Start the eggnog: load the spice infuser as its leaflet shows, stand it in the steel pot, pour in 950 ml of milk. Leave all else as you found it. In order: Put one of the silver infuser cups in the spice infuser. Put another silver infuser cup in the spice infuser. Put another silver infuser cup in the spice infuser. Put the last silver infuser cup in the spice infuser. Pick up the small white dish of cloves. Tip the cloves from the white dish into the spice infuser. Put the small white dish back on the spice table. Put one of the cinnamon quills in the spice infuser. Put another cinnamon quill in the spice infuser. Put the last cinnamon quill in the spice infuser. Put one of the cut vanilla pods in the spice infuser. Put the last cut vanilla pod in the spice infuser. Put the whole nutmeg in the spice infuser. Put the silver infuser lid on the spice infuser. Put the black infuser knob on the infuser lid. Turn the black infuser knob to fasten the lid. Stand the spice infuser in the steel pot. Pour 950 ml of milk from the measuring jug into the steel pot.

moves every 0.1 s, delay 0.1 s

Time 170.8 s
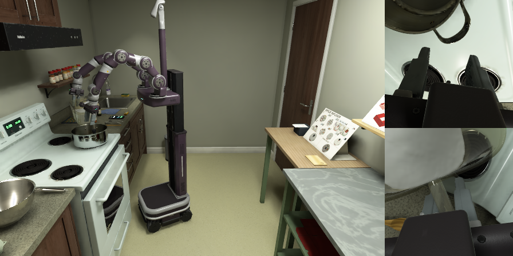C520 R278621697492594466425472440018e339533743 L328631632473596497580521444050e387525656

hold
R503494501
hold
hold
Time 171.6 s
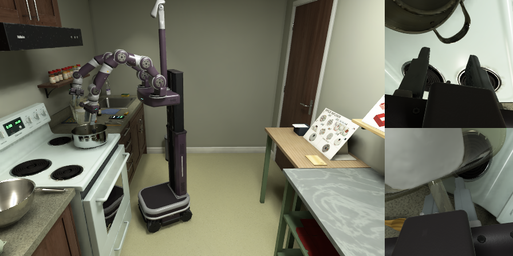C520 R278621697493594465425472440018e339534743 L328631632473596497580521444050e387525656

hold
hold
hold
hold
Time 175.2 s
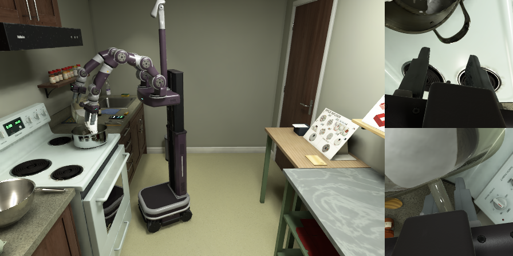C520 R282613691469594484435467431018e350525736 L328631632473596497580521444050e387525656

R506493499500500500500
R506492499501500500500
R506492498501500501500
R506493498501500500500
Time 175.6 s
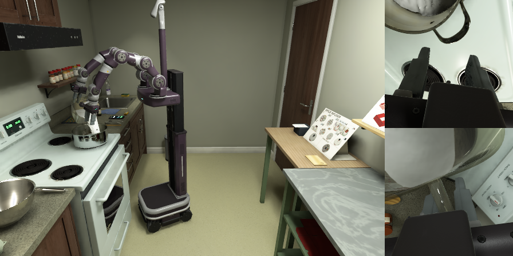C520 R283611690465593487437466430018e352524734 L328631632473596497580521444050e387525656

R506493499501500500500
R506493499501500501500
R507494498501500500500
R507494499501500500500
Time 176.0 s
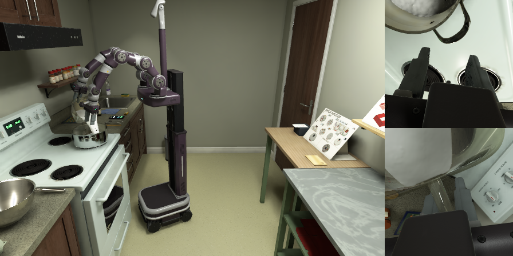C520 R284610689461592491438467428018e354523733 L328631632473596497580521444050e387525656

R506494498501500502500
R507495498501500500500
R506494498501500501500
R506495498501500502500
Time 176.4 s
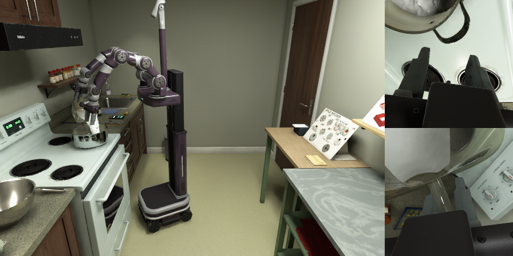C520 R285610687457590495440467428018e356523731 L328631632473596497580521444050e387525656

R507495498501500500500
R506495499502500501500
R506496498502500502500
R506496498501500500500
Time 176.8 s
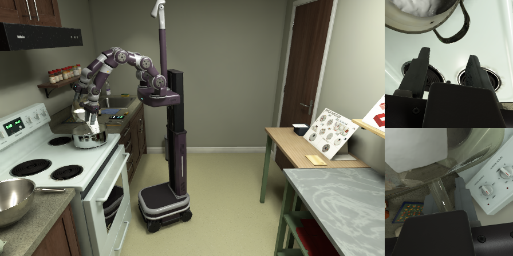C520 R287609686452588499441467426018e358524730 L328631632473596497580521444050e387525656

R505496499501500501500
hold
hold
hold
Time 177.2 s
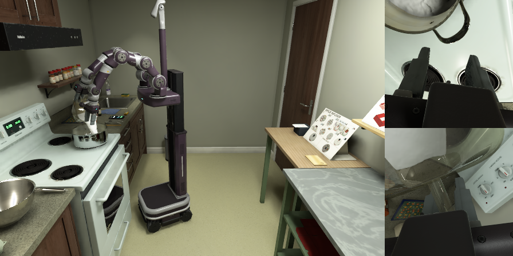C520 R288609685451587500442468425018e359524729 L328631632473596497580521444050e387525656

hold
hold
R504497499501500501500
R506497497503500503500
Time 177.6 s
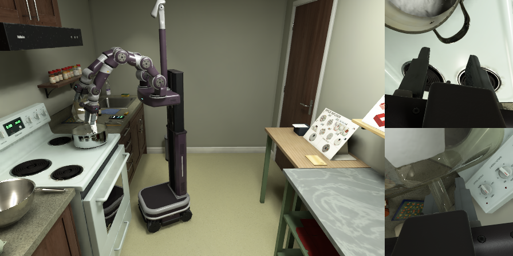C520 R288609685451587501442467425018e359524729 L328631632473596497580521444050e387525656

R506497498
hold
hold
hold
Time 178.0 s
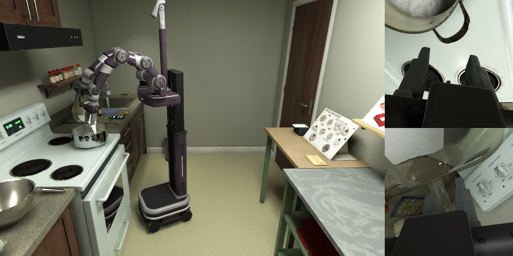C520 R289609684448586503443468425018e360524727 L328631632473596497580521444050e387525656

hold
hold
hold
R503497501500500500500
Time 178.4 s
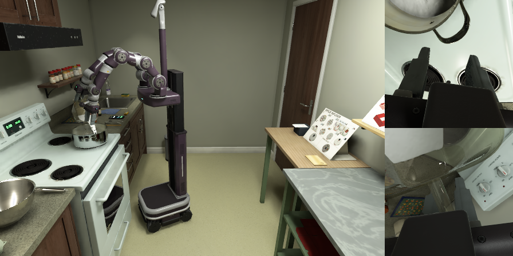C520 R289609684448586503443468425018e360524727 L328631632473596497580521444050e387525656

R503497501
hold
hold
R502497501500500500500
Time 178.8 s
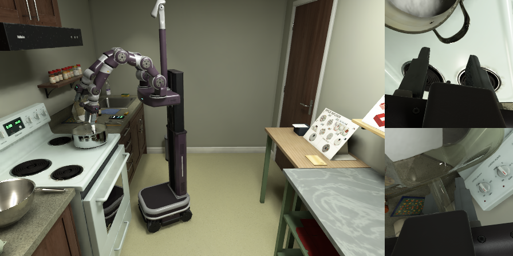C520 R289608684448585503443468424018e360524727 L328631632473596497580521444050e387525656

hold
hold
hold
R501498502499500499500
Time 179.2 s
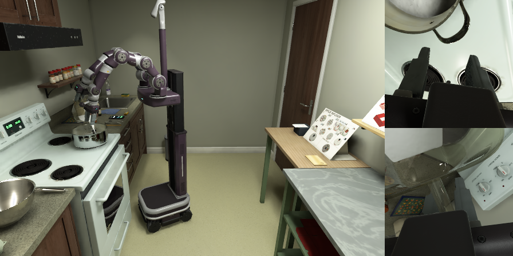C520 R289608684448585503443468424018e361524727 L328631632473596497580521444050e387525656

R498498505496500496500
R494499509494500493500
R491500511492500491500
R489505512490500490500
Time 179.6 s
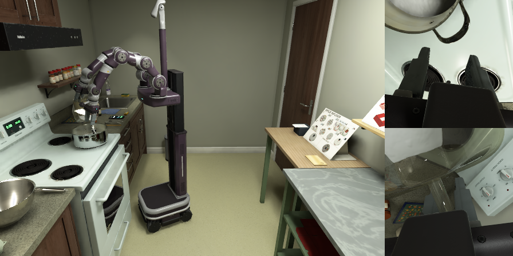C520 R287609686456590497440468426018e358524729 L328631632473596497580521444050e387525656

R489505512489500489500
R491505511489500489500
R492505509489500489500
R494506508490501489500
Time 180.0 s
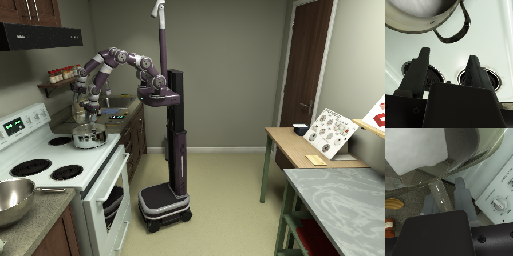C520 R282613690472594481434467432018e351524735 L328631632473596497580521444050e387525656

R495507507490501489500
R495508507489500489500
R493506509489500489500
R491504511490500490500
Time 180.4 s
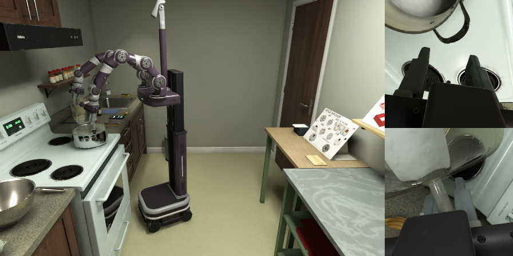C520 R280617693489593466428469438018e342530740 L328631632473596497580521444050e387525656

R492502510491500492500
R495500507494501495500
R499499504497501497500
R502497501499500500500
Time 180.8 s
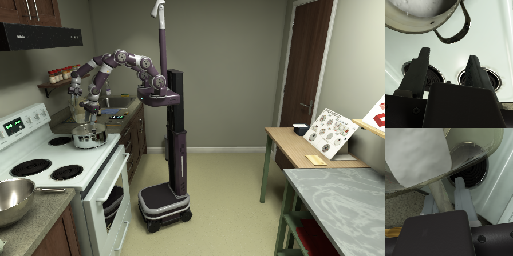C520 R276619696499590456425470441018e336536745 L328631633473596497580521444050e387525656

hold
R503497500500500499500
hold
hold
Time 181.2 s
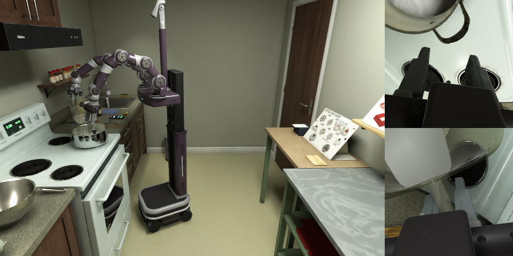C520 R276619696498590457425470441018e336536745 L328631632473596497580521444050e387525656

R502497501499500499500
hold
hold
hold
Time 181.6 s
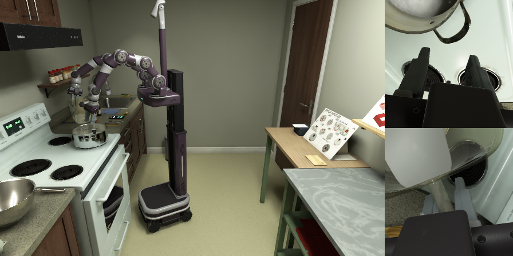C520 R276619696497590457425470441018e336536745 L328631632473596497580521444050e387525656

hold
hold
hold
hold
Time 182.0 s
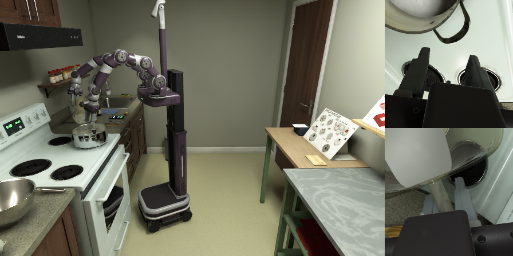C520 R276619696497590457425470441018e336536745 L328631632473596497580521444050e387525656

R502497501499500500500
hold
hold
hold
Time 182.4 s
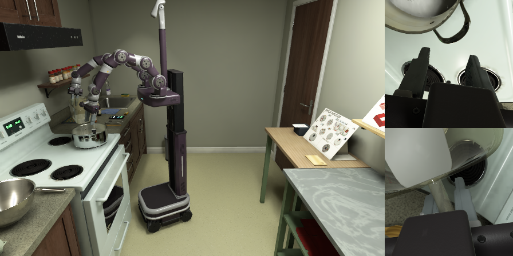C520 R276619696496590457426469441018e336536745 L328631632473596497580521444050e387525656

hold
hold
hold
hold
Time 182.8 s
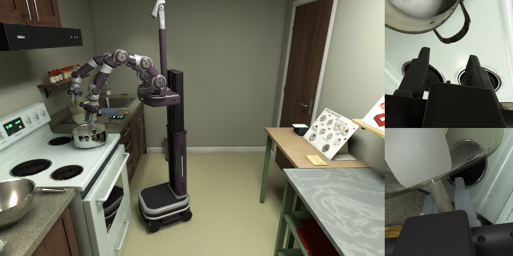C520 R276619696496590457426469441018e336536745 L328631632473596497580521444050e387525656

hold
hold
hold
hold
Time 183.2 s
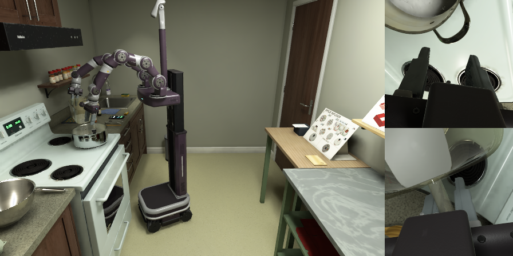C520 R276619696496590457426469441018e336536745 L328631632473596497580521444050e387525656

hold
hold
hold
hold
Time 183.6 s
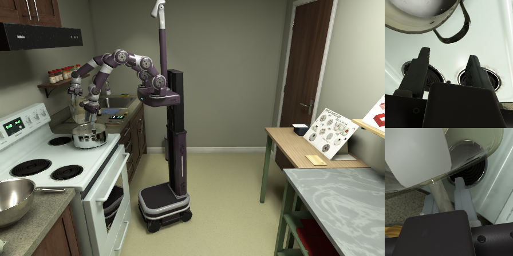C520 R276619696496590457426469441018e336536745 L328631632473596497580521444050e387525656

hold
hold
hold
hold
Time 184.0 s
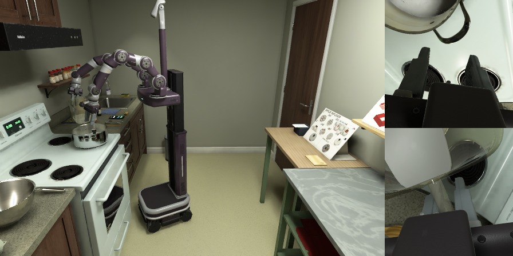C520 R276619696496590457426469441018e336536745 L328631632473596497580521444050e387525656

hold
hold
hold
hold
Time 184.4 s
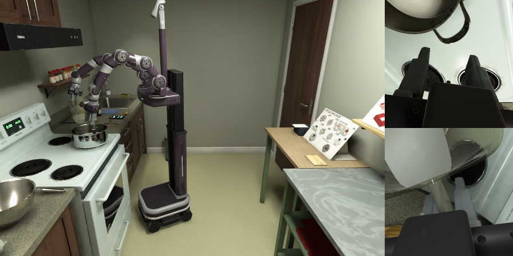C520 R276619696496590457426469441018e336536745 L328631632473596497580521444050e387525656

hold
hold
hold
hold
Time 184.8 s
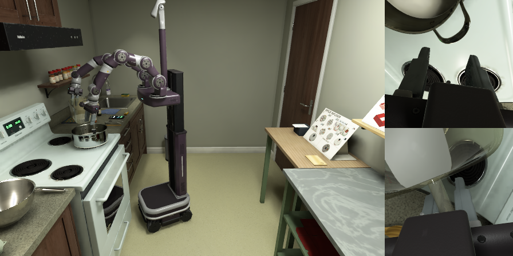C520 R276619696496590457426469441018e336536745 L328631632473596497580521444050e387525656

hold
hold
hold
hold
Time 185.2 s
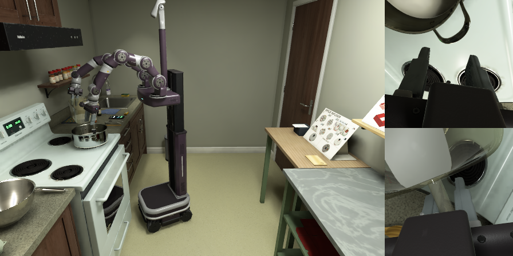C520 R276619696496590457426469441018e336536745 L328631632473596497580521444050e387525656

hold
hold
hold
hold
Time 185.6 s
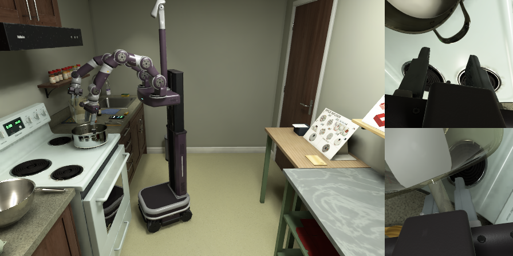C520 R276619696496590457426469441018e336536745 L328631632473596497580521444050e387525656

hold
hold
R494497512496507497500
R485497524493514496500
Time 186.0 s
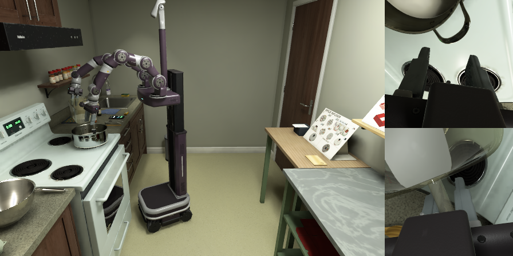C520 R275619697496590457425469442018e336536745 L328631632473596497580521444050e387525656

R478500536493517496500
R475503543493516496500
R475510545493516496500
R477516543493516496500
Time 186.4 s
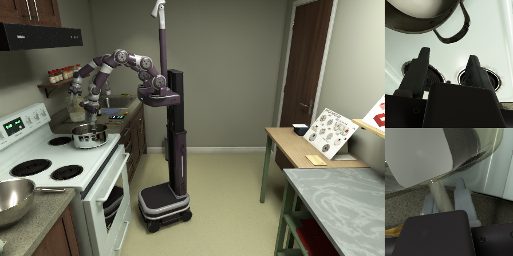C520 R264621713489585449411468467018e332538754 L328631633473596497580521444050e387525656

R482524539493516496500
R486531536493516497500
R488536534493516497500
R489537532493516496500
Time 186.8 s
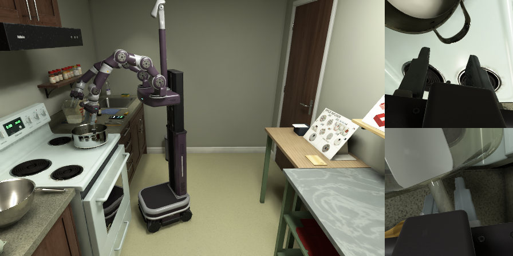C520 R255634730478580445405470494018e327548765 L328631633473596497580521444050e387525656

R487536533492516496500
R484534535492516496500
R483533535493516497500
R484531531493514498500
